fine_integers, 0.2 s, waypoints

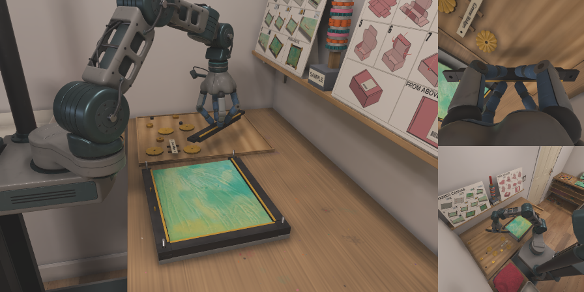R 500 164 110, 1 0 -100, 100 -6 1, 29, tips 0 -24 155, 24 0 155, 0 24 155, -25 0 156. Base. Camera 256 -844 520, 21 87 -44, 97 -23 1
50002,16400,11012,22800,21488,158,2924,0,-2377,15515,2399,0,15545,0,2446,15545,-2469,0,15564,0,0,0

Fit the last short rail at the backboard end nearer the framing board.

45976,12174,11109,25314,18595,50,1413,0,-477,14510,-548,0,13747,0,-558,13742,623,0,13750,-6,0,0
